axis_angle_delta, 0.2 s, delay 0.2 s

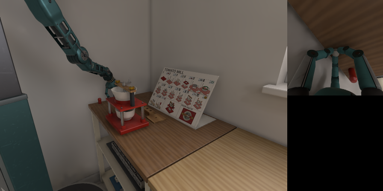R 586 84 22, 7 7 -99, -100 -1 -7, 14, tips 0 -13 152, 14 8 151, -15 8 151. Base. Camera -295 -672 420, 83 45 -32, 47 -88 -1

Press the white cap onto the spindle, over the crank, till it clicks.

position: -0.1 0.0 0.7; gripper: 0.0; thumb: 0.0 1.6 -0.8; index: -2.0 -1.1 -1.2; middle: 2.1 -1.2 -1.2
base: 0.0 0.0 0.0
